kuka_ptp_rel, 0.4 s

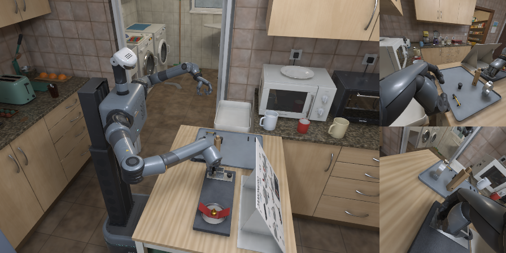R joints 53 74 -53 107 112 -61 -48, 540 -197 53, -1 0 -100, 12 99 -1, 18, tips 15 31 123, 25 65 124, 6 66 124, -13 41 64. L joints -17 69 37 124 111 -64 20, 463 323 223, -1 -66 -75, -98 17 -13, 12, tips 17 -26 108, 26 -66 109, 6 -44 74, -13 -40 66. Torso joints 662. Base. Camera 551 -1178 1005, -10 82 -56, 99 12 0

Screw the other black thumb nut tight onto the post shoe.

R: PTP_REL {A1 -1.09, A2 3.99, A3 -2.13, A4 6.46, A5 -9.49, A6 8.74, A7 18.47}
R: GRIP(26.5)
R: SET_thumb({thumb_x -2.7, thumb_y -27.9, thumb_z 7.9})
R: SET_index({index_x 1.1, index_y 13.7, index_z 3.2})
R: SET_middle({middle_x 0.0, middle_y 13.3, middle_z 4.4})
R: SET_ring({ring_x 0.0, ring_y 0.1, ring_z 2.3})
L: PTP_REL {A1 0.16, A2 0.23, A3 -0.26, A4 0.04, A5 -0.11, A6 0.19, A7 0.21}
L: GRIP(12.3)
